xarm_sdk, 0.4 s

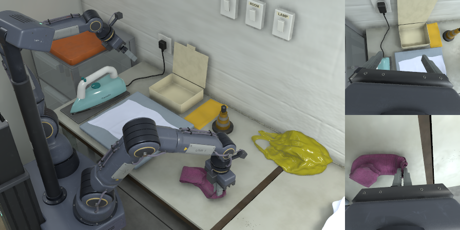R 412 -411 801, 0 4 -100, -8 -100 -4, 5. L 487 241 1035, 58 -5 -82, -8 -100 0, 110. Base. Camera -329 -1147 2008, 46 62 -64, 79 -62 -3
right.set_servo_cartesian([412.3, -411.0, 800.8, -177.9, 0.2, -4.7])
right.set_gripper_position(39)
left.set_servo_cartesian([486.9, 241.1, 1034.9, 179.8, -35.3, -4.4])
left.set_gripper_position(848)
base.move(0.0, 0.0, 0.0)

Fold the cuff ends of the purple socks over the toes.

right.set_servo_cartesian([407.6, -361.3, 848.4, -188.2, 0.2, 2.3])
right.set_gripper_position(0)
left.set_servo_cartesian([486.7, 241.5, 1034.9, 179.7, -35.3, -4.3])
base.move(-0.2, 0.1, 0.0)
